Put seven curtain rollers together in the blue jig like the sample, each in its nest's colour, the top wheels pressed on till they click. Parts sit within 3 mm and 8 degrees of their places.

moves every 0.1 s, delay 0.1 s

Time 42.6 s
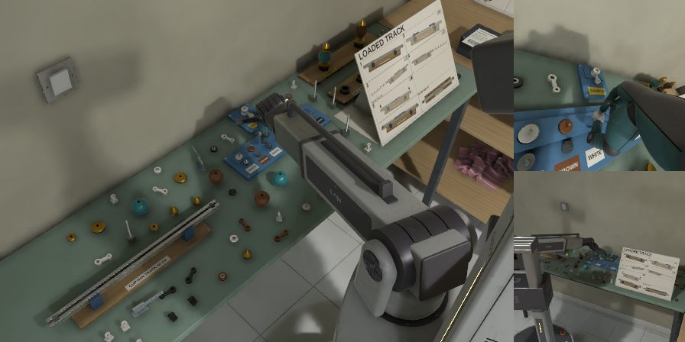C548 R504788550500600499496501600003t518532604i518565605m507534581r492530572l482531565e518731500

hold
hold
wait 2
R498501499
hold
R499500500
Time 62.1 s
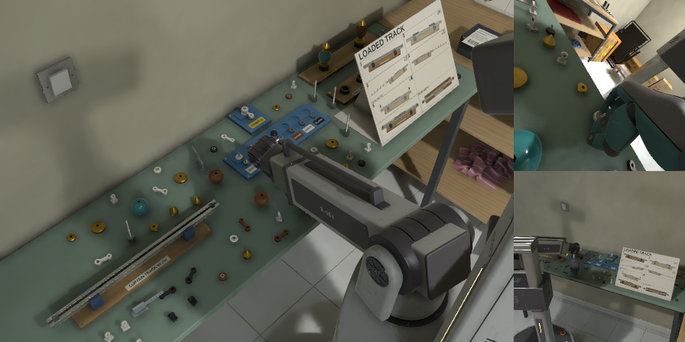C548 R532796488500600500596500473003t517531604i518564605m507534580r492530571l483531564e515738473

R499488503
R499482506500498500500
R499479513500494500500m500500501
R498479524500490500500
R498483532500487500500
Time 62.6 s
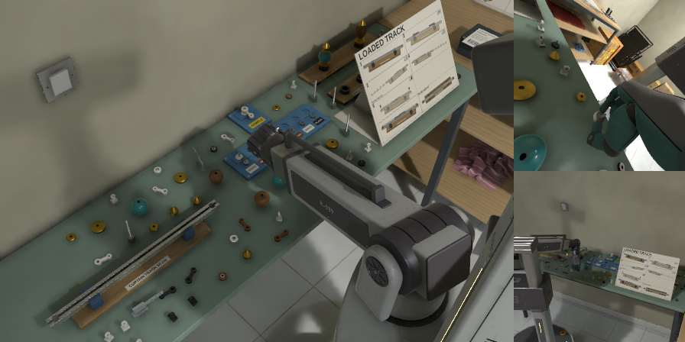C548 R532787493500600500598500479003t517531604i518564605m507534580r491530572l482531565e515731474

R498490536500486500500
R498495538500484500500
R498498539500484500500
R498500539501484500500
R499501538501484500500r500501500
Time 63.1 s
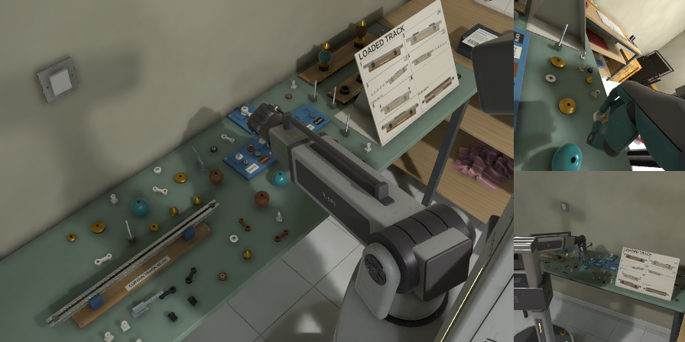C548 R531783513500600499600500507003t517531604i518564605m507534581r491530572l482531565e514726485

R499501539501484500500
R498501539501484500500
R498501538501484500500
R498501538501483500500
R498501538501483500500
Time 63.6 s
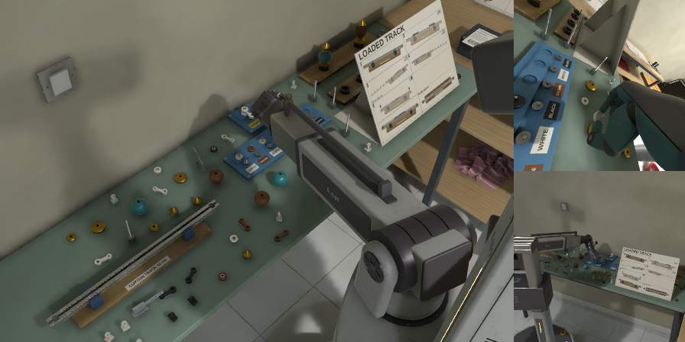C548 R531783534500600499593500537003t517531604i518564605m507534581r491531573l483531565e515727497

R498501538501484500500
R498501538500484500500
R498501539500484501500
R498502539501484501500
R498503539501484500500
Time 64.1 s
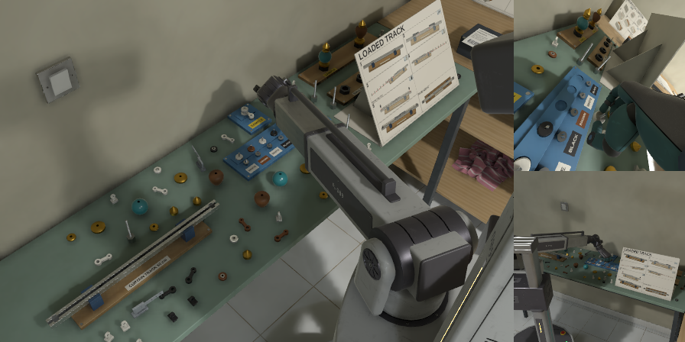C548 R530783555500600499577501564003t517531604i518564605m507534581r491531573l483531565e518728511

R498504538501484500500
R498506536501484501500
R499508529501487501500
R498511519501492500500
R499510509501496500500
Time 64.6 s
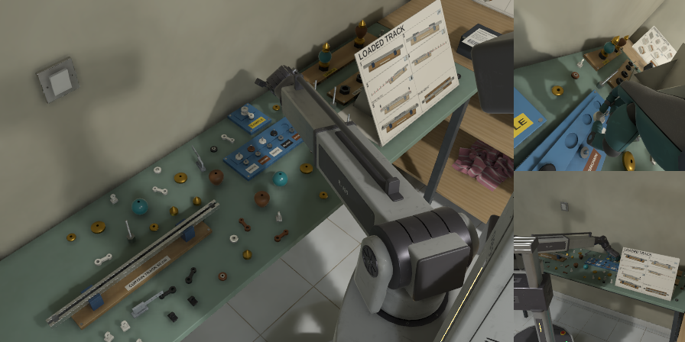C548 R530786574501600499558500582003t517531604i518564605m507534581r491531573l483531565e523730525

R499505503
hold
hold
hold
R498503498
R497506496
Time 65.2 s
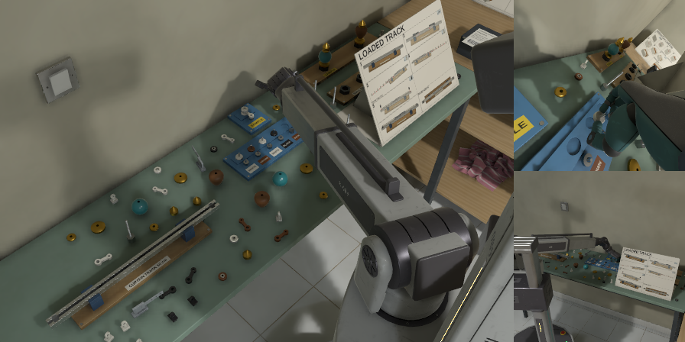C548 R530788575500600500556500583003t517531604i518564605m507534581r491531573l483531565e523733527

R498509497
R499511499
R499511500
R499509500
R499507499
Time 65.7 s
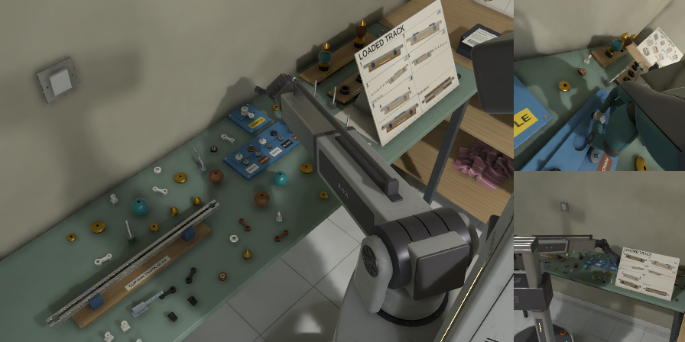C548 R529793574500600500556500583003t517531604i518564605m507534581r491531573l483531565e523737526

R499505499
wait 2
Ri500499500l500500501
Ri500499500r500500501l501500500
Rt500499500i500501500r501500500l501500500
Rr500500499l501500500
Rt500498500i500502500r500500499
Rt500498501
Rt500496501i499505501
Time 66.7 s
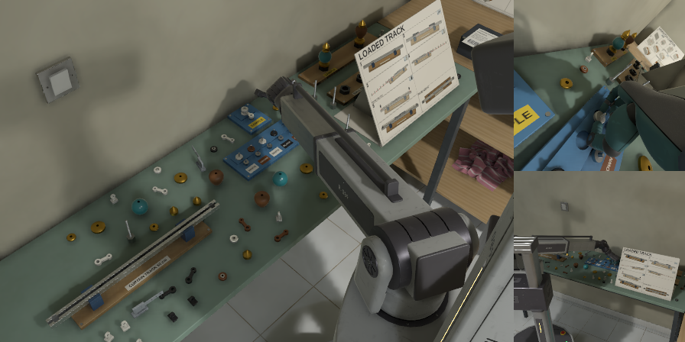C548 R529795574500600500556500583004t517530603i518564604m507534581r492531574l483531565e523739526

Rt500495501
Ri499505502
Ri499505502
R501501502t500498501i499506503
R502501504
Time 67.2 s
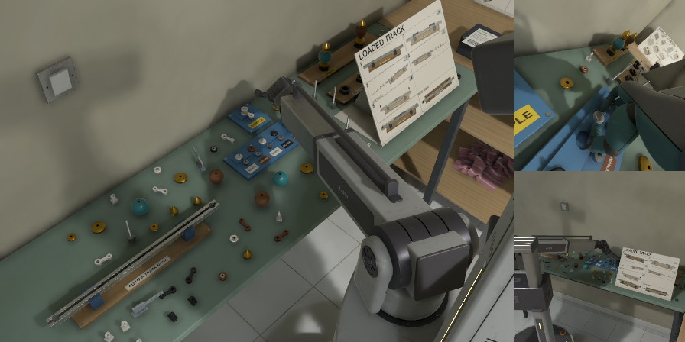C548 R529795574500600500556500583009t517526603i518566603m507534581r492531574l483531565e523739526

R503501505i498506503
R503501505t500501500
R502501504t500502500
R501499503
R500497501
